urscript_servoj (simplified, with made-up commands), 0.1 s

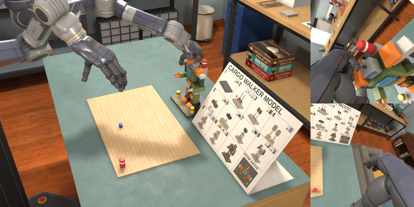R joints -66 83 51 102 -71 -97 -25, 484 -61 411, 0 0 -100, 100 0 0, 96, tips 15 -12 123, 21 106 124, 4 106 125, -13 107 122, -28 104 102. L joints 37 87 -108 43 56 -66 55, 650 485 190, -20 28 -94, -76 -65 -3, 18, tips 12 -23 106, 18 -69 108, 7 -45 62, -10 -43 56, -22 -42 51. Torso joints 696. Base. Camera 828 -808 914, -20 78 -59, 97 25 -1
right: servoj([-1.1496, 1.4457, 0.8832, 1.7791, -1.2386, -1.7003, -0.4443])
right: rq_move(0)
right: set_thumb([0.015, -0.012, 0.123])
right: set_index([0.021, 0.106, 0.124])
right: set_middle([0.004, 0.106, 0.125])
right: set_ring([-0.013, 0.107, 0.122])
right: set_little([-0.028, 0.104, 0.102])
left: servoj([0.6508, 1.5162, -1.8790, 0.7519, 0.9837, -1.1435, 0.9558])
left: rq_move(206)
left: set_thumb([0.012, -0.023, 0.106])
left: set_index([0.018, -0.069, 0.108])
left: set_middle([0.007, -0.045, 0.062])
left: set_ring([-0.010, -0.043, 0.056])
left: set_little([-0.022, -0.042, 0.051])
set_torso([0.696])
set_base([0.000, 0.000, 0.0000])

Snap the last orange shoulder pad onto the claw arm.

right: servoj([-1.1520, 1.4456, 0.8816, 1.7843, -1.2399, -1.7020, -0.4467])
left: servoj([0.6599, 1.5299, -1.8707, 0.7728, 0.9873, -1.1606, 0.9531])
left: rq_move(190)
left: set_thumb([0.012, -0.018, 0.106])
left: set_index([0.018, -0.072, 0.108])
left: set_ring([-0.011, -0.042, 0.057])
set_base([0.000, 0.000, 0.0004])
